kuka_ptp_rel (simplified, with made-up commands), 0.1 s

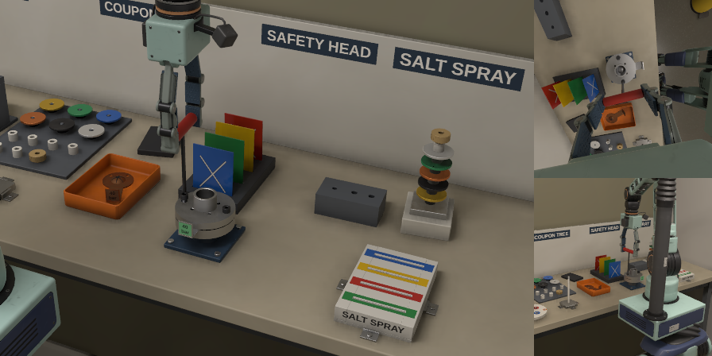R joints 18 6 -2 113 0 60 -114, 401 -134 197, 1 0 -100, -100 -6 -1, 78. Torso joints 347. Base. Camera -578 -643 775, 80 30 -52, 37 -93 3

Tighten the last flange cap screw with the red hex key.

PTP_REL {A1 -0.02, A2 -0.03, A3 0.01, A4 0.15, A5 0.00, A6 -0.12, A7 0.03}
GRIP(68.3)
